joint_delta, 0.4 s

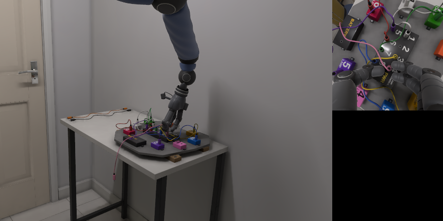R joints 78 60 -108 74 -63 17 104, 725 -587 887, -9 25 -96, 100 4 -9, 16, tips 0 -19 158, 15 17 160, -15 21 162. Torso joints 914. Base. Camera -452 -1096 1335, 88 39 -27, 42 -91 6

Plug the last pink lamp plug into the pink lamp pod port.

R574552502594448478431498t500500500i500500500m500497499 T497 B500500500
